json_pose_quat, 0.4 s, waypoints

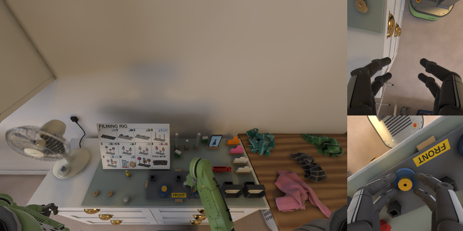R 351 -110 53, 0 0 -100, 49 87 0, 36, tips 18 -26 147, 18 26 147, -18 26 146, -18 -26 146. L 195 550 103, 0 0 -100, -99 -16 0, 59, tips 18 38 146, 18 -37 147, -18 -37 147, -18 37 147. Base. Camera 113 2 837, 72 0 -70, 0 -100 0
{"right": {"position": [0.351, -0.110, 0.053], "rotation": [0.001, 0.255, 0.967, 0.002], "gripper": 0.036, "thumb": [0.018, -0.026, 0.147], "index": [0.018, 0.026, 0.147], "middle": [-0.018, 0.026, 0.146], "ring": [-0.018, -0.026, 0.146]}, "left": {"position": [0.195, 0.550, 0.103], "rotation": [0.002, 0.763, -0.647, 0.001], "gripper": 0.059, "thumb": [0.018, 0.038, 0.146], "index": [0.018, -0.037, 0.147], "middle": [-0.018, -0.037, 0.147], "ring": [-0.018, 0.037, 0.147]}, "base": [0.000, 0.000, 0.000]}

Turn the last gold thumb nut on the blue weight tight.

{"right": {"position": [0.355, -0.106, 0.053], "rotation": [-0.001, -0.193, 0.981, 0.001], "gripper": 0.037, "thumb": [0.019, -0.026, 0.147], "middle": [-0.018, 0.026, 0.147], "ring": [-0.018, -0.026, 0.147]}, "left": {"position": [0.196, 0.550, 0.103], "gripper": 0.058, "middle": [-0.018, -0.038, 0.147], "ring": [-0.018, 0.038, 0.147]}}
